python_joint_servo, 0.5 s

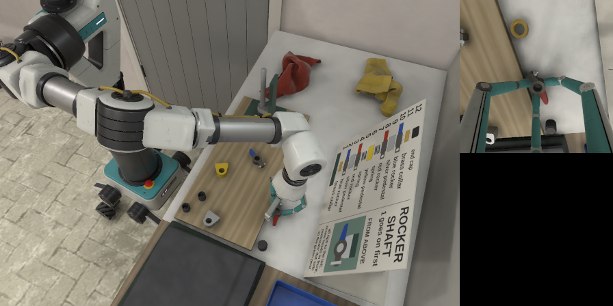R joints 108 7 -125 63 121 -76 85, 689 -62 15, -14 -6 -99, 77 -63 -8, 25, tips 0 -17 199, 19 12 199, -15 8 199. Torso joints 279. Camera 843 -463 937, -33 45 -83, 85 53 -5
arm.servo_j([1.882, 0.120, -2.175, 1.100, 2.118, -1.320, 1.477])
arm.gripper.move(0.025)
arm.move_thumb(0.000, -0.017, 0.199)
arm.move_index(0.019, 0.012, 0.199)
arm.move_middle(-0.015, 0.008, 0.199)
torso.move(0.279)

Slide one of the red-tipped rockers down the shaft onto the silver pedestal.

arm.servo_j([1.892, 0.119, -2.177, 1.099, 2.127, -1.326, 1.473])
arm.gripper.move(0.010)
arm.move_thumb(0.000, -0.010, 0.197)
arm.move_index(0.008, 0.003, 0.196)
arm.move_middle(-0.007, 0.006, 0.197)
